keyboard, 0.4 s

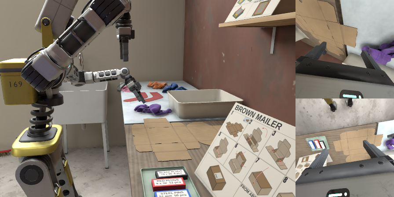R -101 72 1042, 0 100 0, -20 0 98, 110. L -38 363 1456, 52 76 -39, 19 34 92, 110. Base. Camera 484, 0 23 97, 100 0 0

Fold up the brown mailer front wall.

L> d31 f28 s53 k13 j9
